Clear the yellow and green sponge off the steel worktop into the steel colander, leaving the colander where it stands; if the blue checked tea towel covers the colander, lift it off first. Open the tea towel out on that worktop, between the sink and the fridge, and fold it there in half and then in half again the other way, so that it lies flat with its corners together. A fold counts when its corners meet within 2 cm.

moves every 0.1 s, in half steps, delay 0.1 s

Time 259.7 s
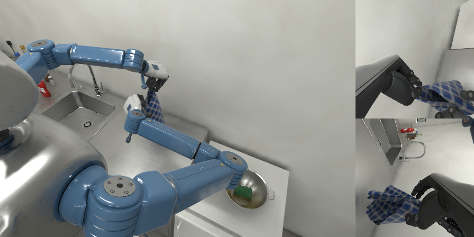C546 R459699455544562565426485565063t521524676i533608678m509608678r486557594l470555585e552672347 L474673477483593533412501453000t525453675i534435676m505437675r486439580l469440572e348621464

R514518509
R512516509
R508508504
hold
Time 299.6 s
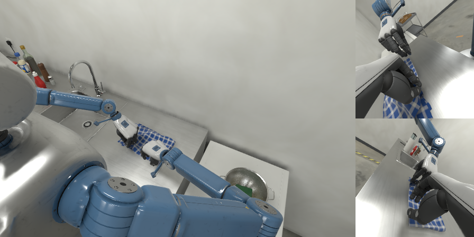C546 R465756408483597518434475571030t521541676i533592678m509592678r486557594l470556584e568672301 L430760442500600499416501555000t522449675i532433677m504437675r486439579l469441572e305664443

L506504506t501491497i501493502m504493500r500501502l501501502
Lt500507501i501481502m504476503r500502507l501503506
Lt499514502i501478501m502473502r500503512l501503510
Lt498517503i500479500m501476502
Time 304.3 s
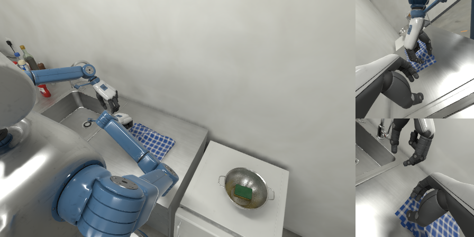C546 R415757462500600501529499596044t521534676i533599678m509599678r486557594l470556584e488711356 L389740502501600499411501546050t521469677i534398678m509398678r486443594l470445585e292649443

R494524504500510500500e487490517
R490532508500512500500e493480528
R492534508502512500500e495478530
R496530504e497482524
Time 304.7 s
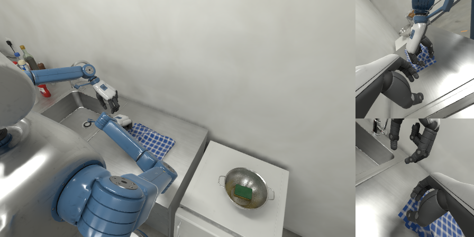C546 R413763464501600500536499593044t521534676i533599678m509599678r486557594l470556584e487710358 L389740502501600499411501545050t521469677i534398678m509398678r486443594l470445585e292649443

R498524500500504502500e503486518
R500520498e503486516
R500520496500500500500e503488514
R500518498e503488514
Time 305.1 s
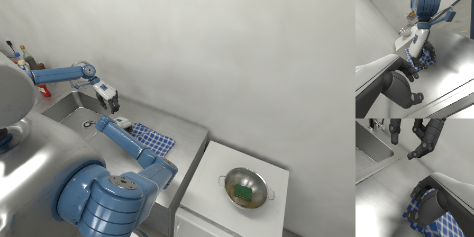C546 R413769465500600500539500592044t521534676i533599678m509599678r486557594l470556584e488707362 L389739502501600499411501546050t521469677i534398678m509398678r486443594l470445585e292649443

R502518498e503490514
R502512498e502492510
Rt501502500i500498500m500498500
Rt501505500i500495500m500495500
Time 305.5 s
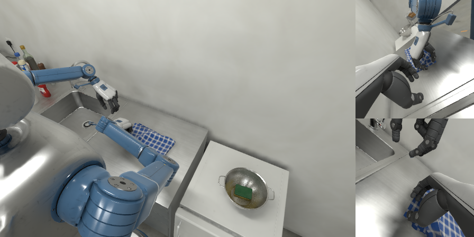C546 R412770465500600500538500592044t520533676i533599678m509599678r486557594l470556584e489705364 L389739501501600499411501545050t521469677i534398678m509398678r486443594l470445585e292649443

Ri500495500
Rt501504501i500494500m500496501
Rt501504500i500494500m500496500
R504512496t501505500i500494500m500495500
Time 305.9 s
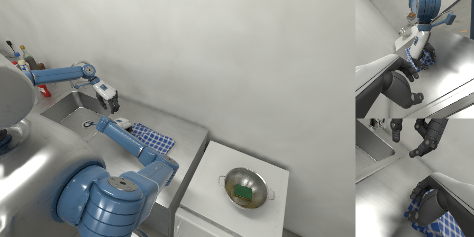C546 R412770465500600500538500592038t520534677i533593678m509594678r486557594l470556584e489705364 L389740501501600499411501546050t521469677i534398678m509398678r486443594l470445585e292649443

Rt501506500i500494500m500495500
Rt501501500i500494500m500495500
Ri500494500m500495500
Ri500494500m500495500
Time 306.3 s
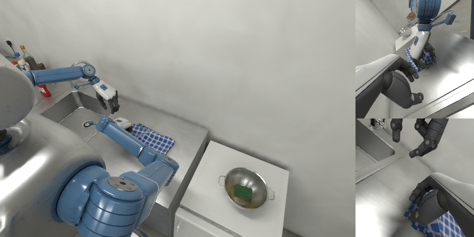C546 R412770465500600499538501592029t520535677i533584678m509587678r486557594l470556584e489705364 L389739501501600499411501546050t521469677i534398678m509398678r486443594l470445585e292649443

Ri500494500m500495500
Ri500494500m500495500
Ri500493499m500495500
Ri500493499m500495500
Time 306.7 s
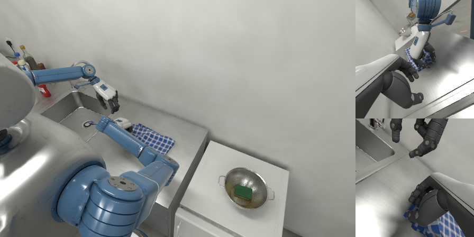C546 R413770465500600500538500592026t520534677i534579679m509582678r486557594l470556584e489705364 L389740502501600499411501546050t521469677i534398678m509398678r486443594l470445585e292649443

Ri500493499m500495500
Ri500495500m500495500
Ri500496500m500495500
Rm500495500
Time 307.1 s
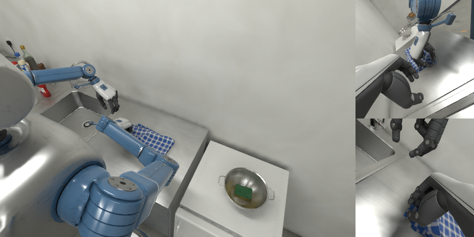C546 R412770465500600500538500592017t520535677i534572678m509575678r486557594l470556584e489705364 L389739502501600499411501545050t521469677i534398678m509398678r486443594l470445585e292649443

Rm500495500
Rt502510499i499496499m500498499
Rt503524495i497491496m499494496r500501496l501500497
Rt504536490i496486494m499489493r500500496
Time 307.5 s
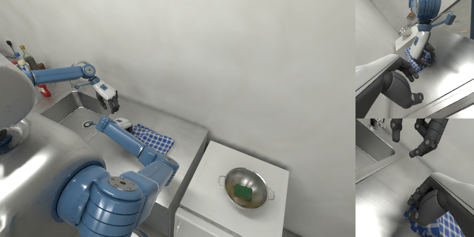C546 R412771465500600499538501592004t521542676i533565676m509569676r486557593l470556584e489705364 L389739501501600499411501546050t521469677i534398678m509398678r486443594l470445585e292649443

Rt504533489i496488495m499487493r500500496l501501496
Rr500500496l501501496
R504506496t503530490r500500496
R502494496t504531490m497490496r500501496l500501497e507486512
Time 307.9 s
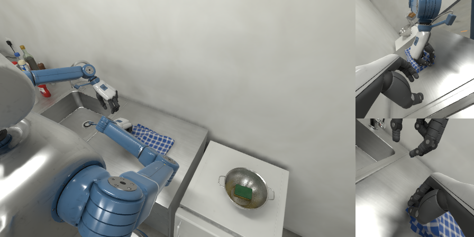C546 R412771465500600500538500592000t521546675i532566677m510565674r486557588l470557579e489705364 L389739502501600499411501546050t521469677i534398678m509398678r486443594l470445585e292649443

R502480496t504531489r500501496l500501497e517472525
R502466496t504531489m497489495r500501496l500501497e517472523
R506458492t505532488r500501496l500501497e513482513
R511452485500494500500r500501496l500501497e522486505
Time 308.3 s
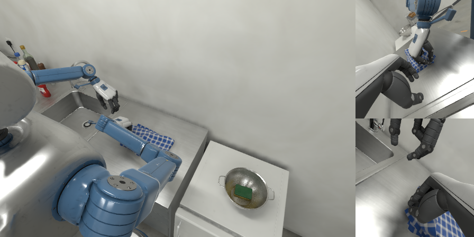C546 R413766465500600501538499592000t520547675i532566677m510566675r486558583l470558575e492701367 L389740502501600499411501546050t521469677i534398678m509398678r486443594l470445585e292649443

R521448481500490500500e536484502
R531444477500488500500r499502498l500501498e548482500
R537442472498486500500e556480495
R537440470498484500500r499502499e558478493 L502498498
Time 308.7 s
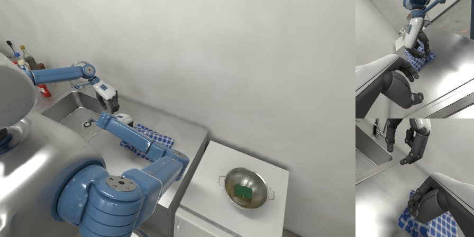C546 R418755461500600502532498595000t520548675i532566677m510566675r486559580l469559573e501698367 L389739502501600499411501545050t521469677i534398678m509398678r486443594l470445585e292649442

R535440472498484500500
R529452477498488500500
R521466483498492500500
R512482489498494500500
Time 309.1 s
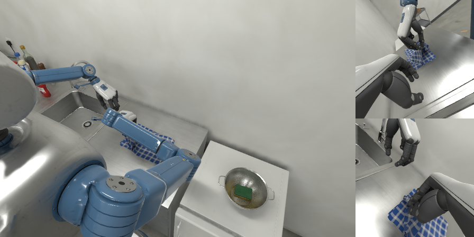C546 R424744456500600501522499597000t520548675i532566677m510566675r486560579l469560572e512694365 L389739502501600499411501546050t521469677i534398678m509398678r486443594l470445585e292649443

hold
hold
hold
hold
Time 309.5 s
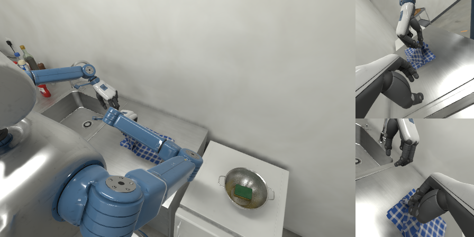C546 R425743456500600501521499598000t520548675i532566677m510566675r486560579l469560572e515693364 L389740502501600499411501545050t521469677i534398678m509398678r486443594l470445585e292649443

R512482489500498500500 L504496496
R523466481500496500500 L506496496
R539448472500492500500e548474492 L508496496
R550436466500490500500e559466487 L510496496
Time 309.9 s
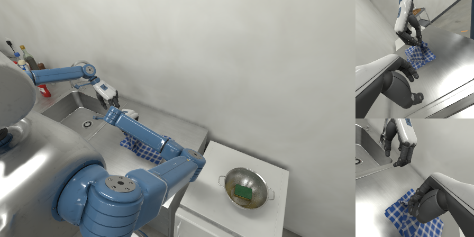C546 R428739453500600501518499598000t520548675i532566677m510566675r486560579l469560572e517692363 L390740502501600499411501546050t521469677i534398678m509398678r486443594l470445585e292649443

R556426463500488500500e565462483 L508498496
R558424461498488500500e565462481 L506498496
R560424461498488500500e565460477 L506498496
R564428459498488500500e567458469 L506496496
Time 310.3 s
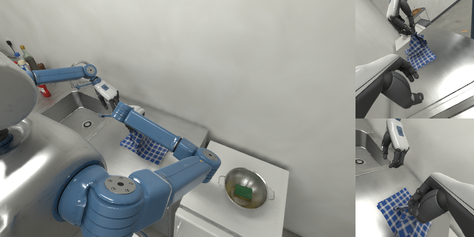C546 R442722445500600501509499600000t520548675i532566677m510566676r486560579l469560572e535683357 L392740501501600499411501546050t521469677i534398678m509398678r486443594l470445585e293650443

R572436457498486500500e572456459 L506496496
R580444454498486500500e576456448 L506498496
R586454450498488500500e577458434 L508498496
R592460450498488500500e576456422 L508496496
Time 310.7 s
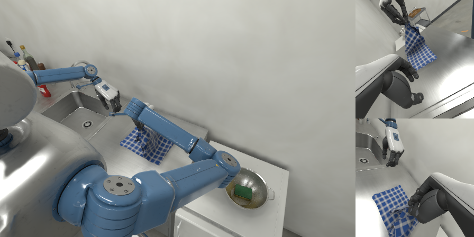C546 R458710436500600501500499600000t520548675i532566677m510566676r486560579l469560572e551674345 L393740501501600499411501546050t521469677i534398678m509398678r486443594l470445585e294650443

R596466447498488500500e574454412 L506496496
R598470447498488500500e572454404 L506498496
R598480447498488500500e565454397 L506498496
R600488449498488500500e559454391 L506498498
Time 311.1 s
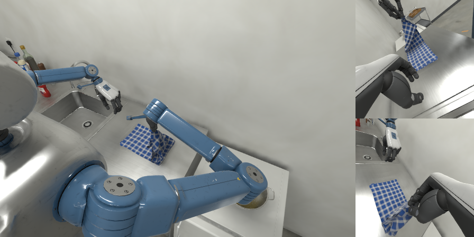C546 R476705427500600501492499600000t520548675i532566677m510566676r486560579l469560572e563667330 L394740501501600499411501545050t521469677i534398678m509398678r486443594l470445585e295650444

R602500449500486500500e551452383 L506496498
R600512449500486500500 L508498496
R598524451500486500500 L508496496
R596534453498486500500 L506498496
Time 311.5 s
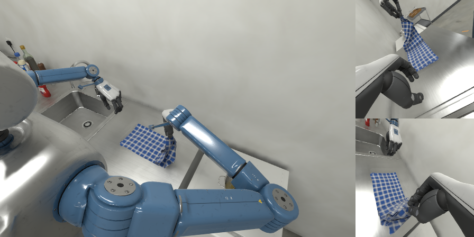C546 R496706417500600501481499598000t520548675i532565677m511566676r486560579l469560572e575657306 L395739501501600499411501545050t521469677i534398678m509398678r486443594l470445585e295650444

R592546456498486500500 L506498498
R584554460500486500500 L506498498
R567562467500490500500t505531489 L506498498
R549566478500494500500 L506498496
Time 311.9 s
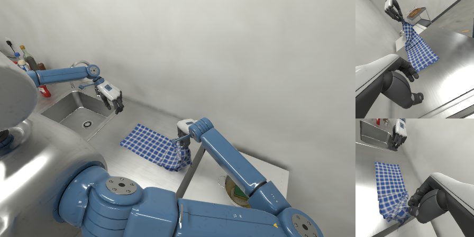C546 R517718408500600501470499595000t520548675i532565676m511566676r486560579l469560572e578649281 L397739501501600499411501546050t521469677i534398678m509398678r486443594l470445585e296651444

R531570486 L506498496
R518572491 L506498498
R508574496e494522506 L506498498
R506576498 L504498498
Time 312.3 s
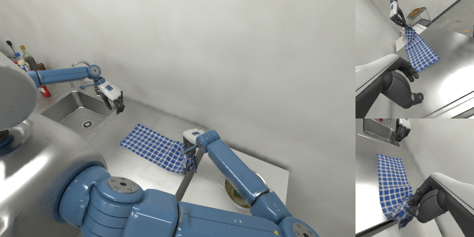C546 R521732406500600500469500595000t520548676i532565676m511566676r486560579l469560572e577651278 L398739501501600499411501546050t521469677i534398678m509398678r486443594l470445585e297651445

R504574500502500500500 L504498496
R502570500 L506498496
R500558500 L506496496
R500542498 L504496498
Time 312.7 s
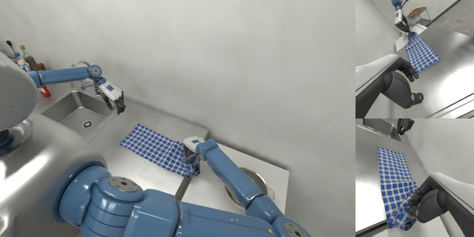C546 R522748406499600500469500595000t520548676i532565676m511566676r486560579l469560572e576657280 L400740500501600499411501546050t521469677i534398678m509398678r486443594l470445585e298651445

R500520498 L502498498
hold
hold
hold
hold
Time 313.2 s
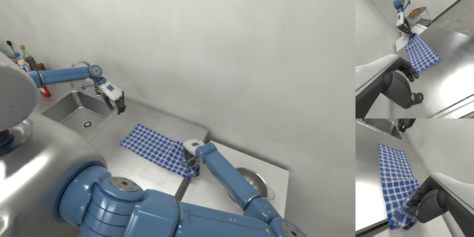C546 R523752406500600501469499595000t520548676i532565676m511566676r486560579l469560572e575659280 L400739500501600499411501546050t521469677i534398678m509398678r486443594l470445585e298651445

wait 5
R488508505
R477518513
R471526517
R469526519
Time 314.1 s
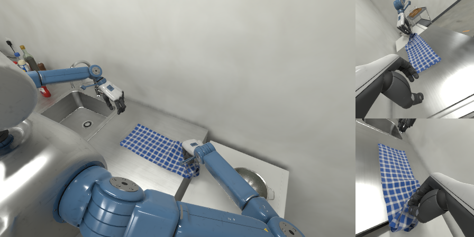C546 R520755408499600501469499595000t520548676i532565676m511566676r486560579l469560572e573663284 L400739500501600499411501545050t521469677i534398678m509398678r486443594l470445585e298651445

R473524515
R477520511t504530489r500501500
R486510507t503522493i499497498m498496496r500499502l501499502
R494502500t502506498i501513502m499512500r500497509l501498505
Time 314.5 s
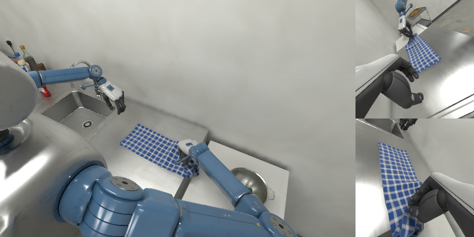C546 R515760412500600500469500595000t520548676i532565676m511566676r486561579l469560572e571668287 L400740500501600499411501546050t521469677i534398678m509398678r486443594l470445585e298651445

Rt501494501i502524502m499523502r500498508l502495509
Rt501489501i501523501m499523502r500498511l501497509
Rt500488502i500516500m499517502
Rt500495501m499506501r500499504l500501504
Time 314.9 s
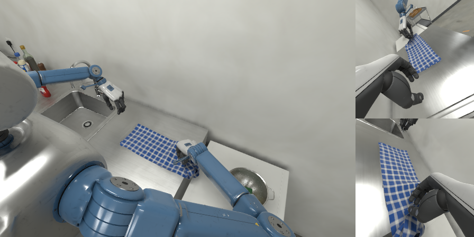C546 R514760412500600501469499595025t521543676i534589678m509590677r486557591l470555582e571669287 L400739500501600499411501545050t521469677i534398678m509398678r486443594l470445585e298651445

Ri500501500r500500502l500500502
R500494498m500499500 L502498496t500499500i500501500m500501500
R500482498 L514500493e518502509
R498466498 L528504493e527504513
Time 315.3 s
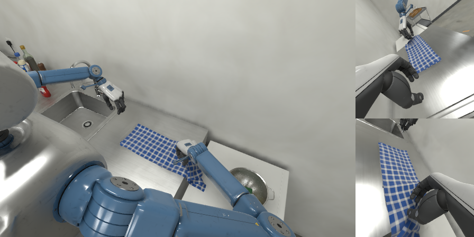C546 R514760412500600501469499595031t521540677i533592678m509593678r486557594l469555585e571669287 L400740500501600499411501545050t521469677i534398678m509398678r486443594l470445585e298651445

R494452498 L536506492e533508514
R488448503500498500500t500499500i500502500m500501500 L538506490
R467454512500488500500t500495500i500505500m500505500 L538506490
R447468521498478500500t500492500i500508500m500508500 L538508490
